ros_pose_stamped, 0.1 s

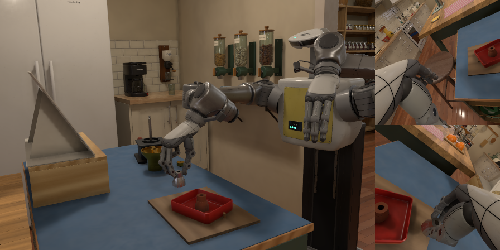R 779 -19 86, 0 0 -100, 95 -30 0, 16, tips 16 35 134, 25 67 135, 7 67 135, -11 46 60. L 560 274 211, 0 0 -100, -94 -35 0, 104, tips 9 10 133, 25 -112 135, 6 -113 135, -11 -113 131. Base. Camera 1326 688 390, -63 -76 -18, -77 64 -4
right_pose: {position: {x: 0.7787, y: -0.0187, z: 0.0864}, orientation: {x: 0.806, y: 0.592, z: -0.003, w: 0.001}}
right_gripper: {position: 0.0155}
right_thumb: {thumb_x: 0.0161, thumb_y: 0.0353, thumb_z: 0.1337}
right_index: {index_x: 0.0253, index_y: 0.0666, index_z: 0.1350}
right_middle: {middle_x: 0.0066, middle_y: 0.0675, middle_z: 0.1348}
right_ring: {ring_x: -0.0111, ring_y: 0.0463, ring_z: 0.0603}
left_pose: {position: {x: 0.5599, y: 0.2735, z: 0.2109}, orientation: {x: 0.822, y: -0.570, z: 0.000, w: 0.001}}
left_gripper: {position: 0.1037}
left_thumb: {thumb_x: 0.0088, thumb_y: 0.0099, thumb_z: 0.1331}
left_index: {index_x: 0.0249, index_y: -0.1124, index_z: 0.1349}
left_middle: {middle_x: 0.0065, middle_y: -0.1126, middle_z: 0.1353}
left_ring: {ring_x: -0.0113, ring_y: -0.1132, ring_z: 0.1313}
base: {forward: 0.0000, left: 0.0000, turn_left: 0.000}

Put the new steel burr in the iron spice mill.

right_pose: {position: {x: 0.7645, y: -0.0522, z: 0.1141}, orientation: {x: 0.815, y: 0.579, z: -0.003, w: 0.001}}
right_gripper: {position: 0.0006}
right_thumb: {thumb_x: 0.0161, thumb_y: 0.0465, thumb_z: 0.1298}
right_index: {index_x: 0.0244, index_y: 0.0617, index_z: 0.1333}
right_middle: {middle_x: 0.0062, middle_y: 0.0614, middle_z: 0.1327}
right_ring: {ring_x: -0.0111, ring_y: 0.0458, ring_z: 0.0605}
left_pose: {position: {x: 0.5596, y: 0.2734, z: 0.2111}, orientation: {x: 0.822, y: -0.570, z: -0.001, w: 0.001}}
